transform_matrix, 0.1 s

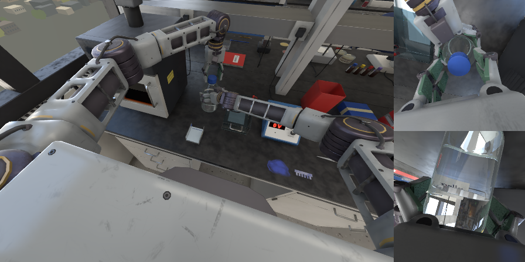R 733 147 108, 65 58 -50, -67 75 0, 112. L 729 143 231, 0 -1 -100, -51 86 -1, 68. Camera 98 24 656, 53 17 -83, 31 -95 0
right matrix: -0.370 -0.666 0.648 0.733 -0.332 0.746 0.577 0.147 -0.868 -0.002 -0.497 0.108; gripper: 0.112
left matrix: -0.859 -0.512 0.002 0.729 -0.512 0.859 -0.010 0.143 0.003 -0.009 -1.000 0.231; gripper: 0.068

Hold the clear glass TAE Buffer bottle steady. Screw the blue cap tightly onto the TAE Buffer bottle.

right matrix: -0.369 -0.667 0.647 0.711 -0.332 0.745 0.579 0.127 -0.868 -0.001 -0.496 0.125
left matrix: -0.859 -0.512 0.001 0.716 -0.512 0.859 -0.010 0.145 0.005 -0.009 -1.000 0.268
